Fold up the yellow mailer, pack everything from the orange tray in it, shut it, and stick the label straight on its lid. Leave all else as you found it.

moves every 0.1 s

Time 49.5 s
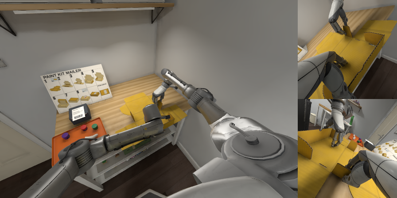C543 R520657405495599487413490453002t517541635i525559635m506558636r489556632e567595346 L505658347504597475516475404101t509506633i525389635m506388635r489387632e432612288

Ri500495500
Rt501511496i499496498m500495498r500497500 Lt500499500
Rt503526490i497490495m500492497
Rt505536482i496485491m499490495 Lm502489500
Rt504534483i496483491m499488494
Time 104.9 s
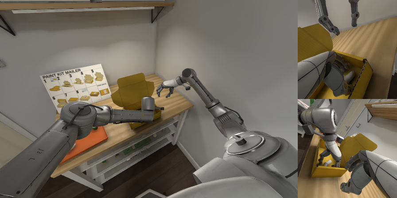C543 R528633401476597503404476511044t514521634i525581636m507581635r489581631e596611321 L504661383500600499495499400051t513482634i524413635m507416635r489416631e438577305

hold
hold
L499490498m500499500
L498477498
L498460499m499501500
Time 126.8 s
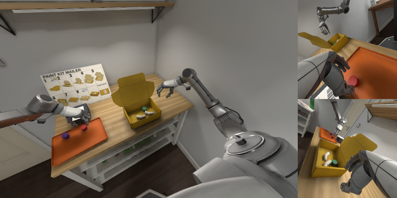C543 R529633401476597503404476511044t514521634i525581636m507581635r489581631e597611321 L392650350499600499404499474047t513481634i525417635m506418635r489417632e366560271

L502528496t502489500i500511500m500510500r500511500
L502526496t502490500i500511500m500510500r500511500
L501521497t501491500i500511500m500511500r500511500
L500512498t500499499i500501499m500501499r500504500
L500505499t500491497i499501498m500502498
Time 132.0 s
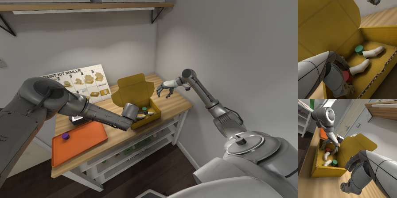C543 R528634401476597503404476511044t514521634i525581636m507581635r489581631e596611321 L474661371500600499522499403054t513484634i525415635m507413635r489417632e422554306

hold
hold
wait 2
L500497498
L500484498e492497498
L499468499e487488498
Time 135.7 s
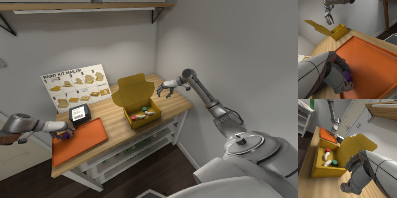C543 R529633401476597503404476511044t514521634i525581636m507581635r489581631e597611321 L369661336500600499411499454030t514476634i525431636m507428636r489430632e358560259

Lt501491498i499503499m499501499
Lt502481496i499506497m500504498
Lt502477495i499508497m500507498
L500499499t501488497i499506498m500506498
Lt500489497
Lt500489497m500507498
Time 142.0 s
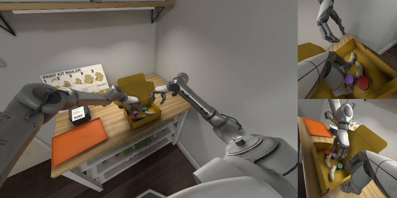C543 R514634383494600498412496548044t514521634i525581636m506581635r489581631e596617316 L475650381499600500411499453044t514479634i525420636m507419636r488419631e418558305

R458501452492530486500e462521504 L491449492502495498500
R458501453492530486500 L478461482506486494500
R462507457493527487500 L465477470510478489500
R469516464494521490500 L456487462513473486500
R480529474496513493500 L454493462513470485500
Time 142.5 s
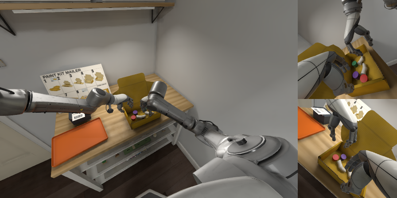C543 R498637364509598485442517580044t514521634i525581636m506581635r489581631e577627317 L464635371510599514428517432044t514479634i525420636m507419636r488419631e390545293

R491539484 L457495469513469485500
R498541491 L465497480510469483500
R501534494 L475498492504470480500
R501526495 L483500500499471476500e487551471
R501520497 L486500503498472475500e495545478
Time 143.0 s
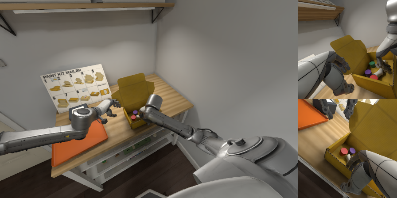C543 R496656359512598483446521582044t514521634i525581636m506581635r489581631e576633309 L448632365530589536488540409044t514479634i525420636m507419636r488419631e367570270

R501517497 L486501504498472475500e499545480
R502515497500500500500 L487500506498472475500e504543484
R502512497 L489500507498471475500e509542488
L490499508498471475500e513539492
L491501509498471475500e516538495
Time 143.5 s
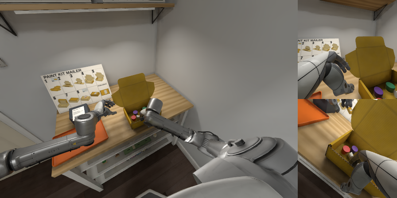C543 R496660359510598484446519582043t514521634i524580635m506581635r489581631e578634307 L442631369545574551548528417044t514479634i525420636m507419636r488419631e368590263

L491501510498471475500e519536498
L491501510498471475500e522535500
Ri501502501 L492500510498471475500e524533503
Rm500500501 L494502511498473477500e530535504
L496504514498476480500e538540504
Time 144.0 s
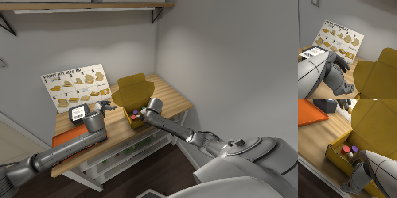C543 R496660359510598484446518582043t514521634i525579635m507580635r489581631e578635307 L438630376544556570586495450044t514479634i525420636m507419636r488419631e379606263

L503507520499483486500e545539506
Ri501503501 L514512526499491493500e543527515
L523511523e535512519
L528505513e526505516
Ri501504502 L526499499500501499500e516504508
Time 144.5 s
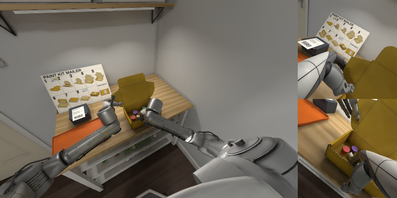C543 R495660359510598485446518582043t514521634i525579635m507580635r489581631e577634306 L447633385541553574590486460044t514479634i525419636m507419636r488419631e397617268

Rm500501501 L521495488e506505500
L517493482500502498500e500505496
Rm500501500 L518492481500504498500e499504495
Ri501505501 L520493486500505497500r501501500e501503497
L524493492499505497500m499503499e505501502
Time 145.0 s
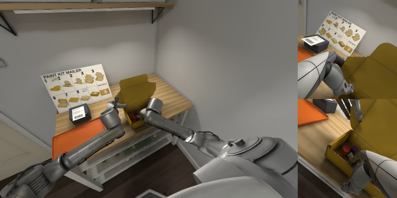C543 R496660359510598485446518582043t514521634i525579636m507581635r489581631e578634307 L456629377547552572588482455046t514479634i525417636m507417636r488417632e398619267

Ri501506501 L526494500499505496500m499504499r501503500e509499508
L525494509500506497500i500503499m500504499e511496512
Ri501507501 L522496517500506497500i500506499e511494515
L518497522500505497500i500508499e511492517
Ri502509501m500502500 L513501524499505497500i500509499m500502500r500499500e510491516
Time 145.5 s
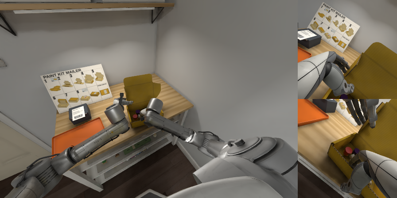C543 R496660359510598484446519582040t514521634i524576635m507579635r489581631e578634307 L466627384555550567583477449044t514479634i525417635m506421635r489419631e403617273

L508505525500505497500i500508499m500499500e509492513
Ri502513501 L503510525500504498500e508493511
L500512524500504498500i500507500
Ri503514501m500503501 L498511518
Ri503514501 L498507510
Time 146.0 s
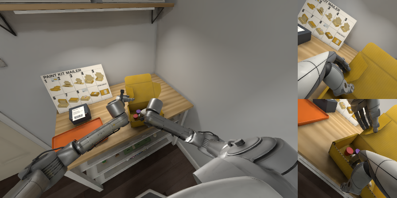C543 R496660359511598484446519582042t514521634i524577634m507580634r489581631e577634307 L467632394560548564579475445041t514479634i525425635m506420635r489419631e406614278

Ri503515502 L502499497499499500500i499499500
Ri503515502m500503502 L509490483500498501500i499497501m500499501
Ri502516502 L512484469500497502500i499496501e498506493
L510482457500496503500e493508488
Ri502517501 L505483455500497503500i500498500e491509485
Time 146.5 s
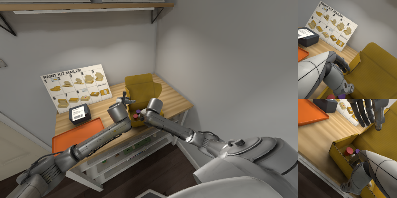C543 R496660359510598484446519582043t514521634i525578635m506581635r489581631e577634307 L470625381555550567583477449043t514479634i524421636m506419635r489419631e405617275

L500488459500498502500e491510484
Ri502517501 L499492471i501499500e493506489
Ri502517501m500503502 L499497486500499500500e496503495
Ri502517501
hold
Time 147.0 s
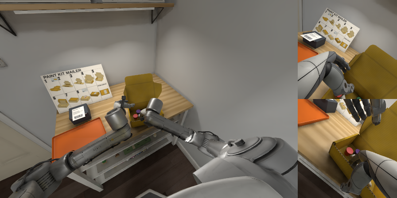C543 R496660359511598484446519582043t514521634i525579635m506580635r489581631e577634307 L469623371553550568584478451043t514479634i525420636m506419635r489419631e402620270

Ri502518501
L499500499
hold
L499501500
Ri502518501
hold
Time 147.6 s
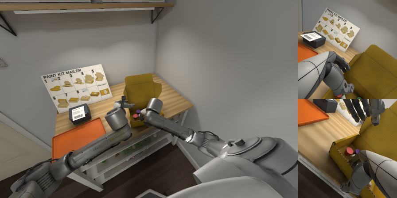C543 R496660359510598484446519582044t514521634i525580635m506581636r489581631e577634307 L469623372553550568584478450043t514479634i525420636m506419635r489419631e402620270

Rm501504501
hold
L497500500500501500500
R499509499i501518501 L484498500499503502500
R499510499 L471497502499506504500
R499511498 L469502512499507504500e472484496
R500512498 L477509522499507502500e481484502
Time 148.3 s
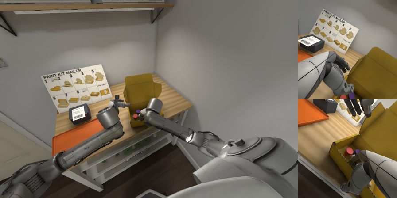C543 R496660360510598485446518582043t514521634i524580635m507581635r489581631e577634307 L461623374555553564581481445044t514479634i525420636m506419635r489419631e394616269

L492514527499506500500
L505514526499505499500
R501512498i502520501 L516509516499505497500
L522502508498506496500
Rm500505501 L523498506499505496500e509496511
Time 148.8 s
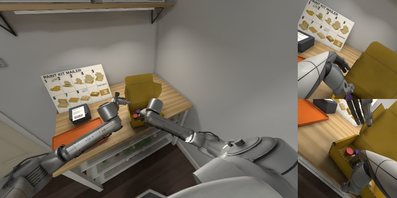C543 R495660360509598485446518582043t514521634i524579635m507580635r489581631e577635307 L464628383563553556575478437044t514479634i525419636m506419635r489419631e396613273

Ri503521501 L522498510499505496500
L519500516499505497500
L516502520499504497500
Ri503522501 L512505522499503498500i500501499
L508508522499503498500
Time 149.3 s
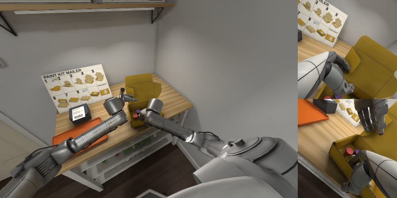C543 R495660360509598485446517582043t514521634i524579635m507581635r489581631e577635307 L474628391570551550568473432043t514479634i525420635m506419635r489419631e403611280

L503510522499503498500
L501512520e509493510
Ri503522500 L499509514500501499500i500500501e506495507
L500504506
Ri504523500 L502495490500499501500m500497500
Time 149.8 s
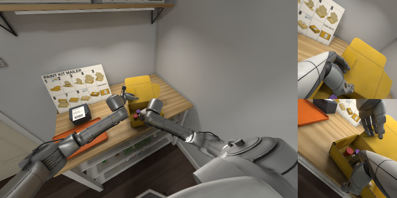C543 R495660360509598485446517582044t514521634i525580635m507582635r489581631e577635307 L475632399573550548566471431043t514479634i525420636m506421635r489421631e406608284

Rm500503501 L505486475501497502500
L502481461501496502500m500497500e485510483
R500512498 L496480455501496502500m500497501e480509480
Rm499503502 L492484457501497502500m500500501e479507480
Ri503524501 L491489465m500501500
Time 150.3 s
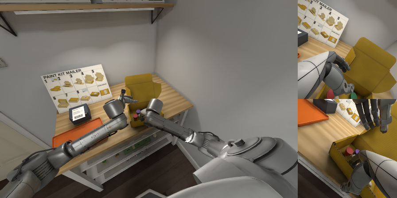C543 R495660360509598485446517582044t514521634i525580635m507581635r489581631e577635307 L474624381567552553571475435044t514479634i525420636m506418636r489419631e399613276

L494494480
L497498492500500500500
Ri504524500
hold
Rm500503501
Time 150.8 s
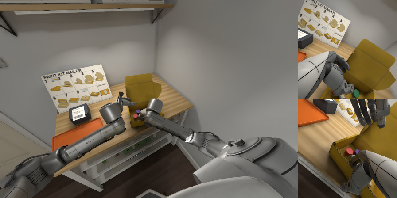C543 R495660360509598485446517582043t514521634i524579636m506581636r489581631e577635307 L473623376567552554572475435043t514479634i525420636m506419635r489419631e396614273

Ri504525500
L499499501
hold
Ri504526499
Rm499502501
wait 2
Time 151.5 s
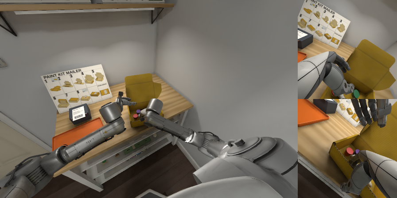C543 R495660360510598485446517582044t514521634i525580635m506581635r489581631e577635307 L472622376567552554572475435043t514479634i525420636m506419635r489419631e396613273

R501497498
R501481498i504525500
R500460500m501500500 L500500500
R502445500499499499500i498486501m501498499 L502499498499501501500
R511446506502495503500i496478501 L511501493495509509500
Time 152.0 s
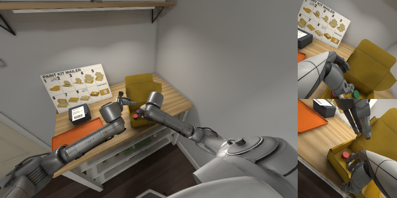C543 R496647358511598483446520582055t514521634i528601636m506582636r489581631e576631311 L473623375567552553571475435043t514479634i525420636m506419635r489419631e397613272

R523456515505490507500i497480500 L520505490491517518500
R539474528509483512500 L527508490488523524500e498455534
R551488537512478517500 L531509490486525526500e506449539
R558496542514476519500 L532509489486526527500e516449540
R559496542515476520500e555481472 L532509488486526527500e526452539
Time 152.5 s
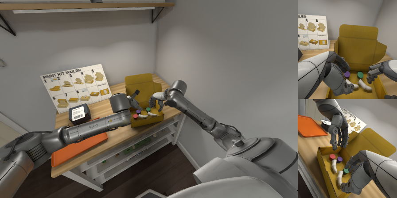C543 R515635374492600500422493562044t514521634i525581636m507581635r489581631e599622306 L486628369552584516550485415043t514479634i525420636m506419635r489419631e399593288

R554496542515476520500e540481482 L531510488486526527500e535455537
R546496541513481521500 L530511488486525527500e544459534
R532495534503499519500 L528514489487523525500
R518496525490518517500 L525519489489521522500
R508496519482527515500 L518528490493513513500
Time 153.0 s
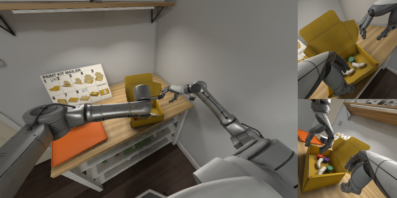C543 R534633392459591509423460549044t514521634i525581636m507581635r489581631e609618300 L498637361509598481518480404043t514479634i525420636m506419635r489419631e419575303

R504497517480529515500 L512536492497505505500
R502497515481529514500 L507540494e515522496
R501498515480530514500 L505537495e512520496
R501497515480530514500 L503529496
R500498514480530514500 L502521496
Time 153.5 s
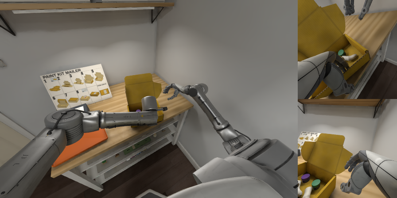C543 R535631401439579504469471591044t514521634i525581636m507581635r489581631e601627297 L503655359503597478515477404043t514479634i525420636m506419635r489419631e427583302

R499497514481529514500 L501515497
R498497513481529514500 L500515496501500500500
R497497513481530514500e456520504 L499515497
R496497512481530514500e453517507 L500515496
R495500513482527513500 L500516495i500497500
